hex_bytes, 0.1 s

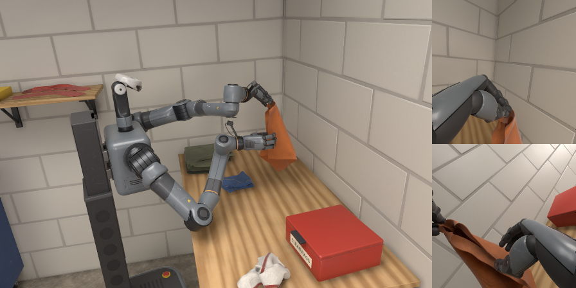R 207 541 1423, 71 6 71, 71 0 -71, 26, tips 17 25 123, 25 68 125, 6 68 125, -14 68 121. L 214 389 1456, 77 62 16, -8 35 -93, 0, tips 14 -42 124, 23 -45 123, 6 -53 126, -13 -48 121. Base. Camera 844, -2 37 93, 100 6 0

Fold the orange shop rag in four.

7B97E58187B67E77FFBAD800800800800800800800800800800800800800800800800800800FFF800800800800800800800800800800800800800800800
